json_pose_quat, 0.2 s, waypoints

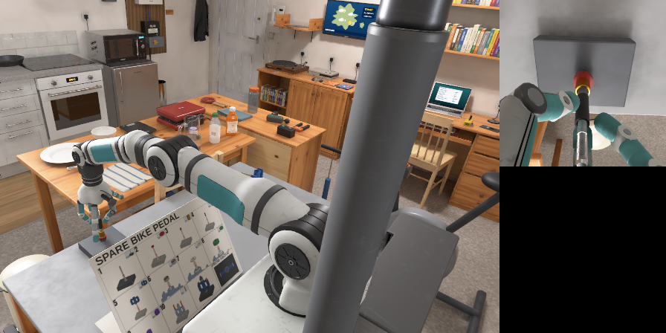R 812 17 984, 3 -1 -100, 79 62 2, 21, tips 0 -18 146, 112 -36 130, 11 15 147, -11 15 147, -113 -36 129. Base. Camera -128 453 1721, 53 -70 -47, -78 -63 7
{"arm": {"position": [0.812, 0.017, 0.984], "rotation": [0.016, 0.438, 0.899, 0.002], "gripper": 0.021, "thumb": [0.000, -0.018, 0.146], "index": [0.112, -0.036, 0.130], "middle": [0.011, 0.015, 0.147], "ring": [-0.011, 0.015, 0.147], "little": [-0.113, -0.036, 0.129]}, "base": [0.000, 0.000, 0.000]}

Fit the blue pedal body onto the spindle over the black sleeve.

{"arm": {"position": [0.813, 0.018, 0.993], "gripper": 0.029, "thumb": [0.000, -0.023, 0.146], "index": [0.112, -0.036, 0.129], "middle": [0.014, 0.019, 0.147], "ring": [-0.014, 0.019, 0.147]}}
